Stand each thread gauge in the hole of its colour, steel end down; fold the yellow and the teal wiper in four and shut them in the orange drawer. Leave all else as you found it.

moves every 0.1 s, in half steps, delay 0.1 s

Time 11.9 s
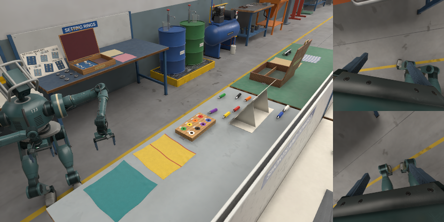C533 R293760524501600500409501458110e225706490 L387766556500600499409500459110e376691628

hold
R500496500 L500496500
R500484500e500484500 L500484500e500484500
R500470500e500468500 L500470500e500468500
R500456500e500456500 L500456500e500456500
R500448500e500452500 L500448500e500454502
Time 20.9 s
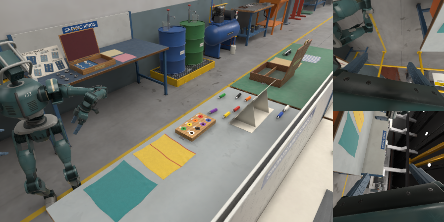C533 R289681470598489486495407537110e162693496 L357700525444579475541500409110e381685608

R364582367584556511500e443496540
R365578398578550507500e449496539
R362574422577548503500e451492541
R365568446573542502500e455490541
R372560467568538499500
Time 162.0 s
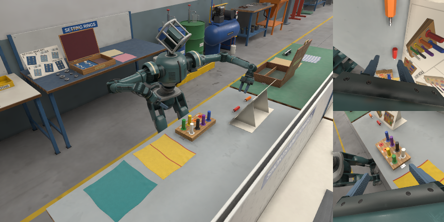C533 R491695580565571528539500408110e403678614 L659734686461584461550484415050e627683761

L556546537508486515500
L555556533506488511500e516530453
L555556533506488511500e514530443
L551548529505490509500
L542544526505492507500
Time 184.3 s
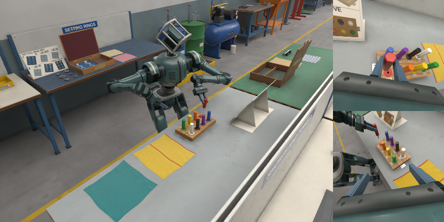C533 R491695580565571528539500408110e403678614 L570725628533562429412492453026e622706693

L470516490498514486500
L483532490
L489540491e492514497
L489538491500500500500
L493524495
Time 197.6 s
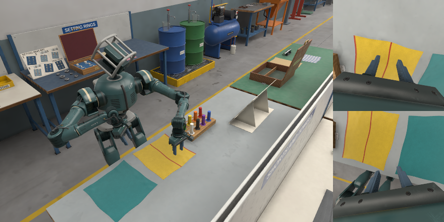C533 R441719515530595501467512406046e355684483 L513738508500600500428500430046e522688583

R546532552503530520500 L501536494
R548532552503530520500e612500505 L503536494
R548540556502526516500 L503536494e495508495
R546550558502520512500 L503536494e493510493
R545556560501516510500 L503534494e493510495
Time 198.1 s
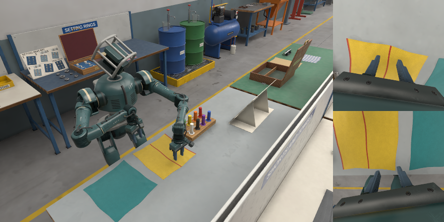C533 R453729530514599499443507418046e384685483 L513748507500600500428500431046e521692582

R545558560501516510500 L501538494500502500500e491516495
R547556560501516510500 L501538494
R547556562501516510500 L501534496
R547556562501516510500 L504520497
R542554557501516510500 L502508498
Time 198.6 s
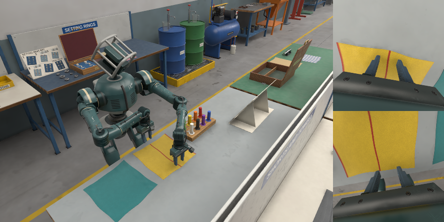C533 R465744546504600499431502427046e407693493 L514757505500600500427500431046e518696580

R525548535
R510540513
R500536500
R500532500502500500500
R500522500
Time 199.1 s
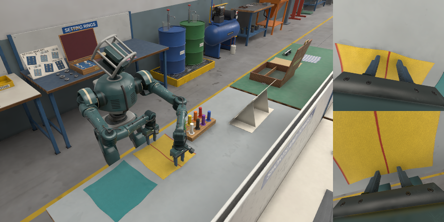C533 R469756553500600500427500431046e415700501 L514757505500600500427500431046e518696580

hold
hold
hold
R498506502 L500508500
R499514504 L498516500
R497518506498500498500 L498520498
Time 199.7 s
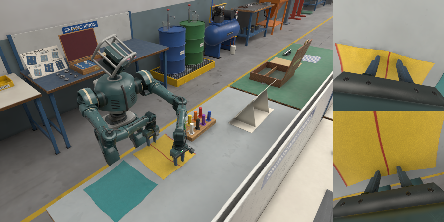C533 R469758553500600500427500431046e415702501 L514758505500600500427500431046e518697580

R499518506 L498518498
R499514504 L500514498
R500510500 L500510500
R500506500 L500506500
R500506500 L500506500
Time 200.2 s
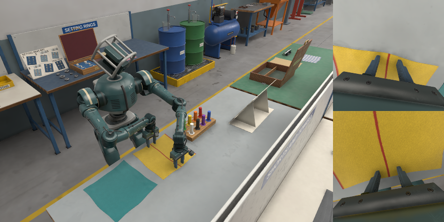C533 R469762554501600499427500431046e415704502 L514762505500600500427500431046e517699579

R500506500 L500508500
R500506500
R500508500 L500510500
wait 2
R500506500 L500506500
R500504500500500502495 L500504500502500502493
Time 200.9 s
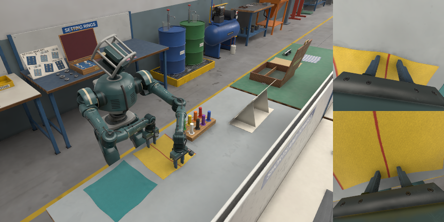C533 R469762554501600500427501431045e414704502 L514762505500600499427500431046e517699579

hold
hold
R498504498 L500504502
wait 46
R498504498498500502493 L500504502500500500494
hold
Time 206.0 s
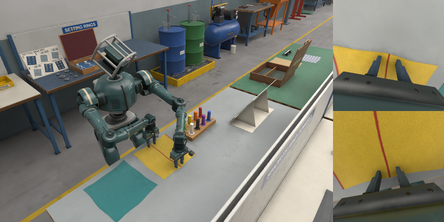C533 R469762554501600500427501432041e414704502 L514762505499600500427500431040e517699579

hold
hold
R498504498500500500494 L500504500502500500494
hold
hold
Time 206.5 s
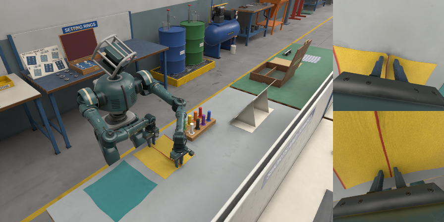C533 R469762554501600500427501432028e414704502 L514762505500600500427500431028e517699579

R498504498498500502500
R498504498498500502494 L500504500500500500494
hold
R500504498500500502497 L502504502500500500497
hold
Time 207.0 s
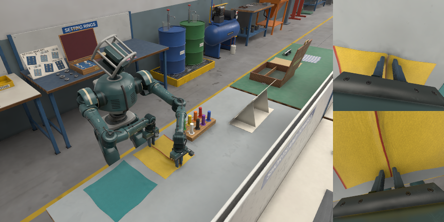C533 R469762554501600500427501432020e414704502 L513762505500600500427500431020e517699579

hold
R498504498498500500500
R498504498498500500496 L500504502500500500496
hold
hold
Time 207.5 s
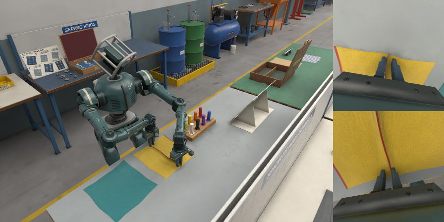C533 R469762554501600500427501432016e414704502 L514762505500600499427499431016e517699580

L502504500502500500500
R499504496498500502492 L502504500502500500492
R499504496500500502492 L500504500502500500492
L500504502
R498504498500500500495
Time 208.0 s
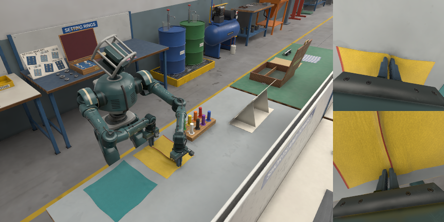C533 R469762554500600500427500431007e414704502 L514762505500600500427500431007e517699579

hold
L500504500500500500495
hold
hold
hold
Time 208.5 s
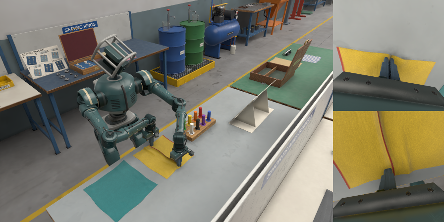C533 R469762554501600500427501432000e414704502 L514762505500600500427500431002e517699579

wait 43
R498496498
R498490498
R500484500e504488497
R500484500500500500540e506484497
R500490498500500500540
R497496494500500500540
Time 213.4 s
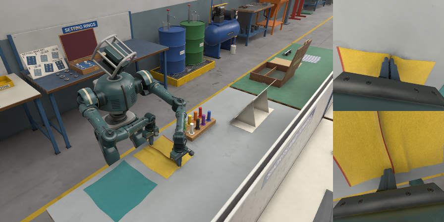C533 R469760554501600500427500431004e415702501 L514762505500600500427500431002e517699579

R497498492500500500540
R497498492500500500533
R497500494
R497500494
R497500494
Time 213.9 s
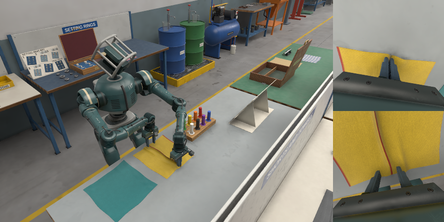C533 R468759552501600500427500432049e414701500 L514762505500600500427500431002e517699579

R497500492
R497500492
R497500494
R497504496
R500510498500500502500
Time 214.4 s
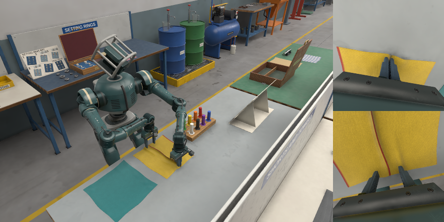C533 R467759551501600500427500431055e412701499 L514762505500600500427500431002e517699579

R500516500
R500516500
R500512500
R500506498
R500504500
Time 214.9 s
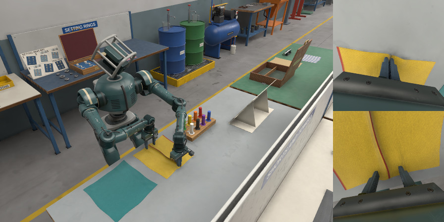C533 R467762551500600500427500431055e412703500 L514762505500600500427500431002e517699579

R500506500
R500506500
R500508500
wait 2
R500508498500500500497
hold
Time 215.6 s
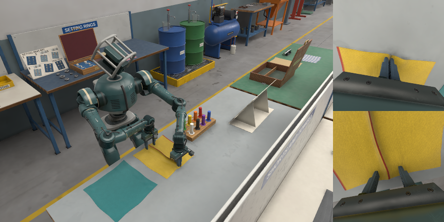C533 R467762551500600500427500431054e412703500 L514762505500600500427500431002e517699579

R498508498498502502497
hold
R498506498498500502497
hold
hold
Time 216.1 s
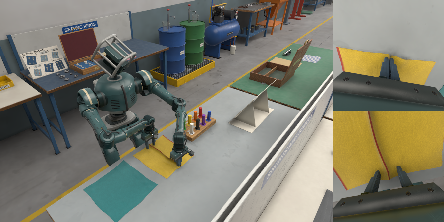C533 R467762551501600501427501432047e412703499 L514762505500600500427500431002e517699579

hold
R497506496498500502496
hold
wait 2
R497506496498500502496
hold
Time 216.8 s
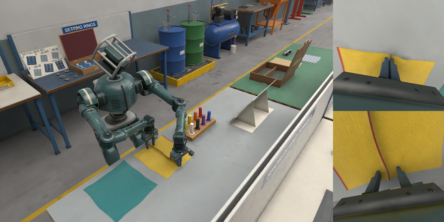C533 R467762551501600501427501432040e412703499 L514762505500600500427500431002e517699579

R498506498498500502497
hold
R498506498498500502497
hold
hold
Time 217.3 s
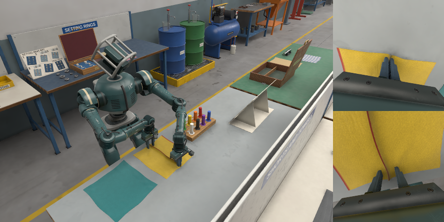C533 R467762551501600501427501432034e412703500 L514762505500600500427500431002e517699579

hold
R497506496498500500496
hold
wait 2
R498506498498500502496
hold
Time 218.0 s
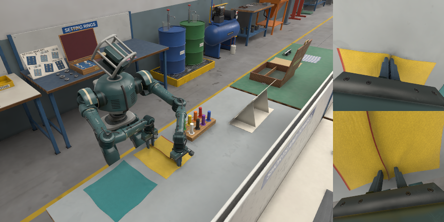C533 R467762551501600500427501432031e412703499 L514762505500600500427500431002e517699579

R498506498498500502497
hold
R497504496500500502497
hold
hold
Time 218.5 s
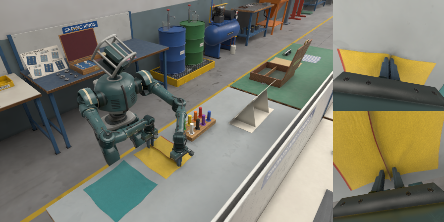C533 R467762551501600500427501431022e412703500 L514762505500600500427500431002e517699579

hold
R500504498498500500496
hold
hold
hold
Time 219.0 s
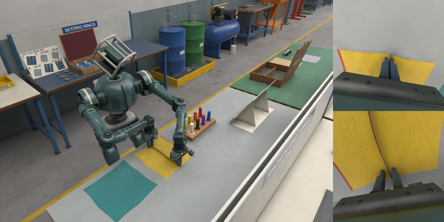C533 R467762551501600500427501431019e412703499 L514762505500600500427500431002e517699579

R498504498500500502496
hold
R498504498498500502497
R500504498498500500500
R500504498498500500494
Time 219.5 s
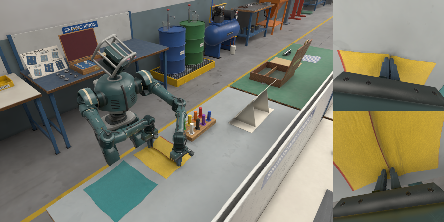C533 R467762551500600500427500431012e412703500 L514762505500600500427500431002e517699579

R498504498500500500494
hold
hold
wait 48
R500494502 L500494500
R500484502 L500486500
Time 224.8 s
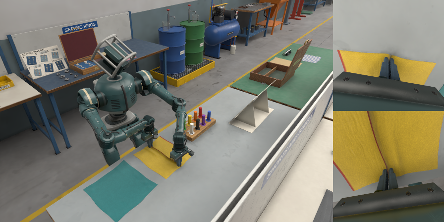C533 R467762550500600500427500431004e412703499 L514762505500600500427500431002e517699579

R500478500500500500495 L500478500
R500476500 L500476500
R500476500 L500474500
R502474502500500502500 L500474500
R503468506 L503468504
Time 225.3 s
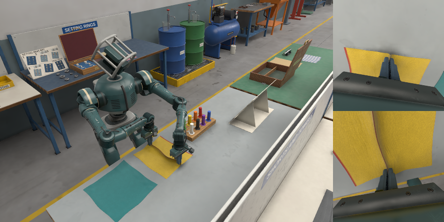C533 R467757551500600500427500432002e412701499 L514756505500600500427500431002e518697580

R505464509 L503464508
R506462511 L506460511
R506460511 L506460511e514478512
R506460511 L506460511e514476510
R506460511 L506462511e512480511
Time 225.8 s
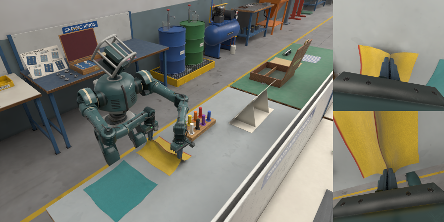C533 R468747553500600500427500431002e415697500 L515746507500600500427500431002e521693582

R506460511 L508460513e512482511
R506460511 L506460511e512478512
R506460511 L506460511e509482507
R506460511 L506460511e510482511
R506460511e512458502 L505460509
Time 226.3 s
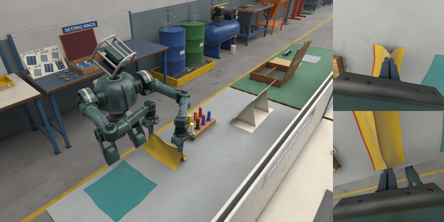C533 R469736556500600500427500431002e419692501 L516736510500600500427500431002e524687585

R506460511e515444504 L506460511
R506460511 L506460511
R506460511500502500500 L506460511
R506460511 L506460511
R505462509e511466507 L506462511
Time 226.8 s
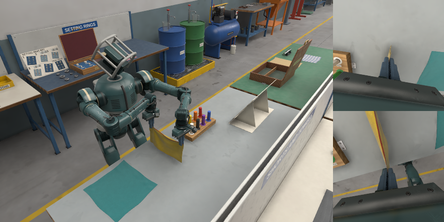C533 R471726559500600500427500432002e422682503 L517725513500600500427500432002e526683587

R503476508e507466507 L505476505
Re502486502 L500492502
hold
L500500500
hold
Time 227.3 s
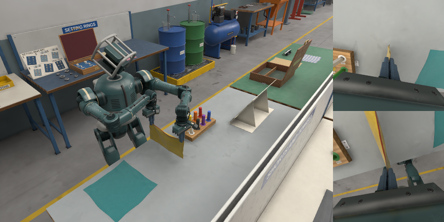C533 R471722560499600500427500432002e423677504 L518721514500600500427500432002e526680588

hold
hold
hold
hold
hold
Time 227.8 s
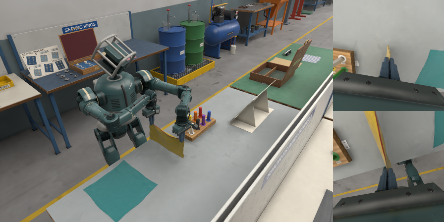C533 R471722560500600500427500432002e423677504 L518721515500600500427500431002e526680588

hold
hold
hold
hold
hold
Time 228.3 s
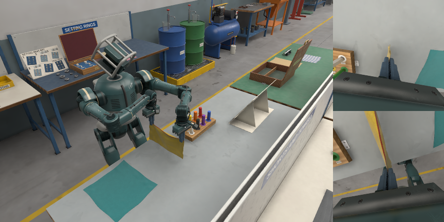C533 R471722560500600500427500432002e423677504 L518721515500600500427500431002e526680588

hold
hold
hold
hold
hold
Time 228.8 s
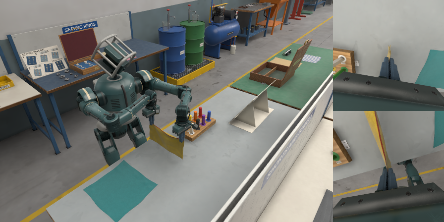C533 R471722560500600500427500432002e423677504 L518721515500600500427500432002e526680588

hold
hold
hold
R494510503 L494510503
R488520504 L489520506
R486526504 L487526508
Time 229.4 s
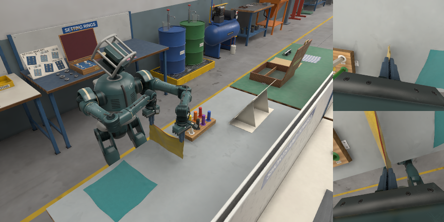C533 R471722561500600500427500432002e423678504 L518722515500600500427500431002e526680588

R486526504498498500500 L486526504
R483524496 L483524496
R480522487 L480522487
R479520479 L479520481
R479520481 L479520479
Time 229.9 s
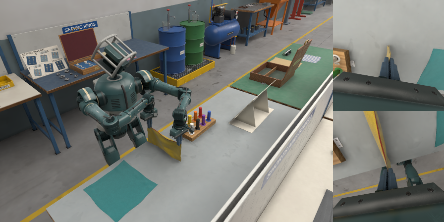C533 R467729560500600499427499431002e421681501 L514728514500600500427500431002e526684588

R479520481 L481520480
R479522481 L481522480498500500500
R479522481 L479524481
R479524481 L479524481
R479526481 L479524481
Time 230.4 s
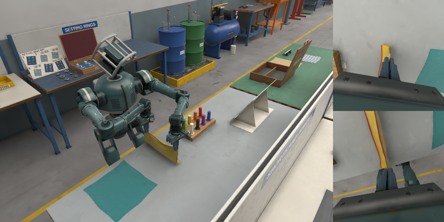C533 R462734555500600499427499431002e415684497 L508734509500600500427500431002e522687583

R479528479 L479526479
R479526479 L479528481
R481526480 L479526481
R479526481 L479526481
R479526481 L481526478
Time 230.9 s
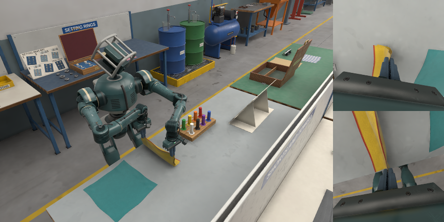C533 R456741549500600499427499431002e408688493 L503741504500600500427500431002e518690578

R479526479 L479526479
R479526481502500500500 L479526481
R479524481 L479524481
R479524481 L481524480
R481524480 L481524482
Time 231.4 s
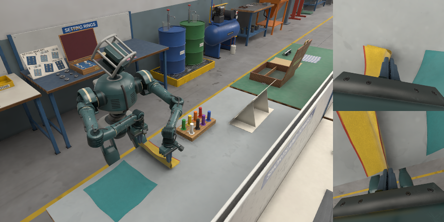C533 R451748544500600500427500431002e400691489 L498747498500600500427499431002e512693572

R481524482 L481524482
R481522482 L479522481
R479522481 L481522480
R479524481e473502492 L481524480
R481522482 L481524482
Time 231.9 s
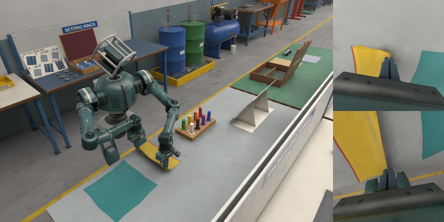C533 R446754539500600500427500431002e392694487 L493753493500600500427500431002e505695568

R484518484 L482520484
R484516486 L484514486
R484514486 L486512486
R486514486 L488512486
R491508491 L491510491
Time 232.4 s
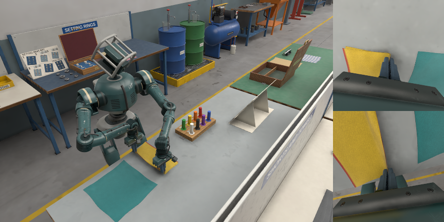C533 R442759535500600500427500431002e386695485 L489758489500600500427500431002e498697563

L495504497
hold
hold
R500500498500500500528 L500500498500500500528
R497500496 L497500496
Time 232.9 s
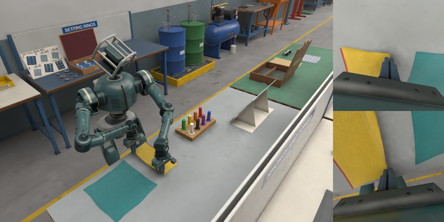C533 R441760534500600500427500431002e384695485 L488760488500600500427500431002e496697562

R495500495500502502500 L495500495
R493500493 L493500493
R493500493 L491500493
R491500493 L491498491
R491500493 L493498491
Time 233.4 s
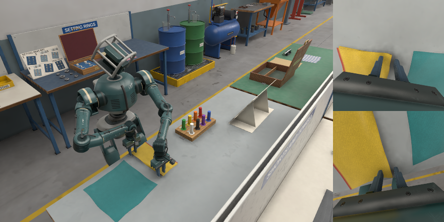C533 R439760532499600500427499432030e382695485 L486760486500600500427500431030e494697561

R493498491 L493498491
R493490493 L493492493
R493482495 L495482495
R495478495 L493476495
R495476495 L493476495
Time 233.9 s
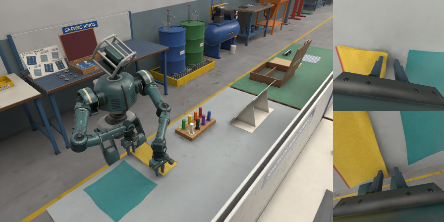C533 R437757530499600500427499432030e379694484 L484757484500600500427500431030e491696559

R495476495 L493476495
R495472495502500500522 L495474495502500500522
R498460498 L500460498e504472497
R500446502 L502446502
R505438503 L505436503
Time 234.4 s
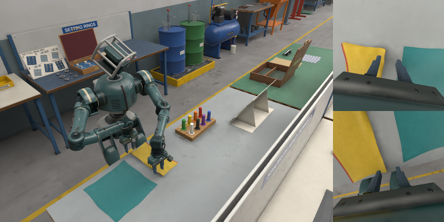C533 R436749529500600501427500432044e377690483 L483749483500600500427500432046e490691558

R505436503e508462497 L505436503
R505436503e508458497 L505436503
R505440503 L505440503
R503462504 L502462502
hold
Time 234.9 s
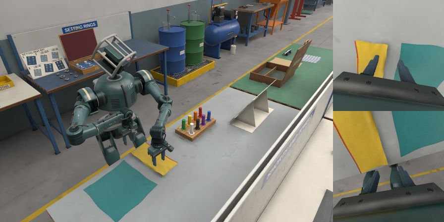C533 R437733530500600500427500432052e379680482 L484732484500600500427500432052e494683559

hold
hold
R500500500
hold
hold
L500502500
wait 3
